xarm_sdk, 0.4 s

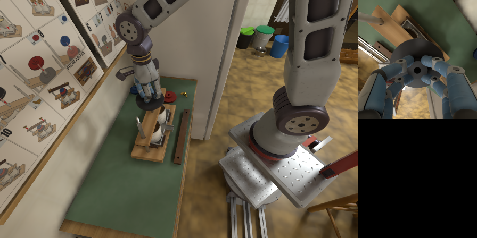R 608 -348 257, 0 0 -100, 8 -100 0, 12, tips 19 -13 146, 18 15 146, -18 14 146, -18 -15 145. Base. Camera 742 97 688, -31 -53 -79, -86 51 0
arm.set_servo_cartesian([608.2, -347.6, 256.8, 180.0, 0.2, 4.6])
arm.set_gripper_position(80)
arm.move_thumb(19.3, -13.2, 146.0)
arm.move_index(18.4, 14.7, 145.5)
arm.move_middle(-18.4, 14.2, 146.0)
arm.move_ring(-18.4, -14.9, 145.4)
base.move(0.0, 0.0, 0.0)

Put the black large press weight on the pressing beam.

arm.set_servo_cartesian([608.5, -347.8, 209.8, 179.9, 0.1, 4.6])
arm.set_gripper_position(0)
arm.move_thumb(17.4, 5.3, 137.0)
arm.move_index(20.4, -11.3, 131.5)
arm.move_middle(-16.4, -12.8, 132.0)
arm.move_ring(-16.4, 11.1, 131.5)
